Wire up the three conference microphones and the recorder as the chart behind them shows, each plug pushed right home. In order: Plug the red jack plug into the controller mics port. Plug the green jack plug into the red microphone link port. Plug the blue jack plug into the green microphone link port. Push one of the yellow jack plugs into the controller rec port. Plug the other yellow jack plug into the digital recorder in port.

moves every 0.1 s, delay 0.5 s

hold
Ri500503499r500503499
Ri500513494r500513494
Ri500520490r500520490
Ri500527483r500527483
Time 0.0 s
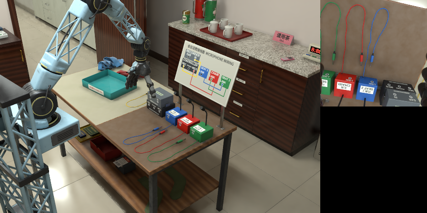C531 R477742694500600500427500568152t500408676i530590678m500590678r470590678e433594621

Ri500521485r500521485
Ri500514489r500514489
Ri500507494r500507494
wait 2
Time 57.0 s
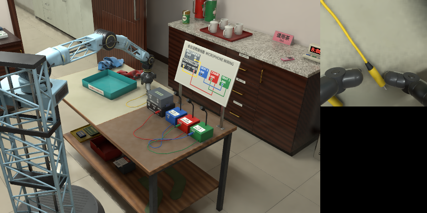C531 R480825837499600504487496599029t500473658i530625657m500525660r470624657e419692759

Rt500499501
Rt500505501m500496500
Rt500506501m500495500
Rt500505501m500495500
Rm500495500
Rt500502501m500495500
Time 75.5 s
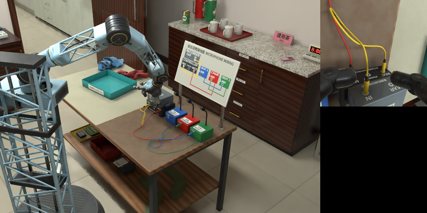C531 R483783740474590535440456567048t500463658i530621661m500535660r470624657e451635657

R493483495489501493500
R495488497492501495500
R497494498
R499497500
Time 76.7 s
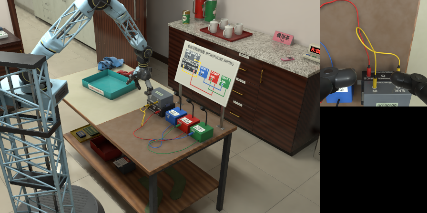C531 R476767735496600505438493578048t500463658i530624657m500535660r470625657e427607683

hold
hold
hold
hold
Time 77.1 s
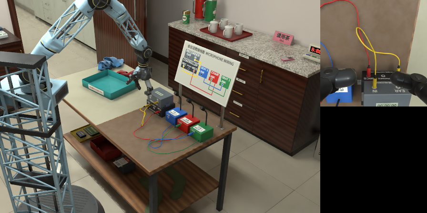C531 R476767735496600505438493578048t500463658i530624657m500535660r470625657e427607683

hold
hold
hold
hold
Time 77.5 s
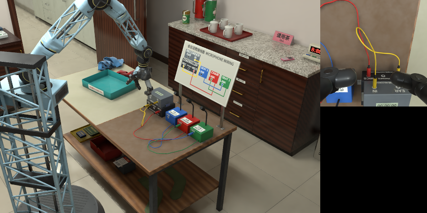C531 R476767735495600505438493578048t500463658i530624657m500535660r470625657e427607683

done
